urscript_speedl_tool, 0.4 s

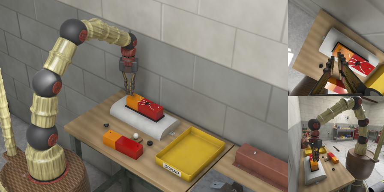R -76 1305 1912, 0 100 -3, 100 0 -10, 11. Camera 1460, 0 57 82, 100 0 0

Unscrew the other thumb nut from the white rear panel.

speedl(in_tool([-0.153, -0.175, 0.084, -0.04, -0.29, -0.32]), a=5)
rq_move(172)
